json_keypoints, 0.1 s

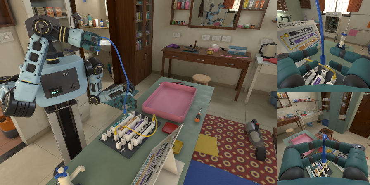R 408 142 613, 41 86 -30, 90 -43 1, 1, tips 19 -8 109, 19 9 108, -19 12 108, -19 -12 108. L 404 231 233, 72 -68 -14, -68 -73 4, 24, tips 19 20 109, 19 -20 109, -19 -20 109, -19 20 109. Base. Camera 1044 -182 764, -68 55 -49, 64 77 -1
{"right": {"points": [358.8, 37.9, 648.1, 398.1, 146.1, 612.6, 417.5, 137.0, 612.7], "thumb": [18.5, -8.4, 109.4], "index": [18.6, 9.3, 108.3], "middle": [-18.6, 11.8, 108.4], "ring": [-18.6, -12.1, 108.2]}, "left": {"points": [317.3, 312.1, 250.1, 388.7, 214.3, 234.4, 418.9, 246.8, 232.5], "thumb": [18.5, 20.4, 108.7], "index": [18.6, -20.2, 108.9], "middle": [-18.6, -20.4, 108.8], "ring": [-18.6, 20.4, 108.8]}, "base": [0.0, 0.0, 0.000]}

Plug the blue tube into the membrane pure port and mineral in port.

{"right": {"points": [358.8, 37.8, 648.1, 398.6, 145.7, 612.7, 416.7, 137.2, 612.8], "thumb": [18.5, -2.2, 104.8], "index": [18.6, 0.3, 101.6], "middle": [-18.6, 3.1, 103.0], "ring": [-18.6, -3.9, 103.0]}, "left": {"points": [329.4, 303.8, 248.8, 400.5, 206.1, 232.0, 430.6, 238.4, 229.3], "index": [18.6, -20.5, 109.1], "middle": [-18.6, -20.3, 108.9], "ring": [-18.6, 20.3, 108.7]}, "base": [-0.1, 0.0, 0.000]}
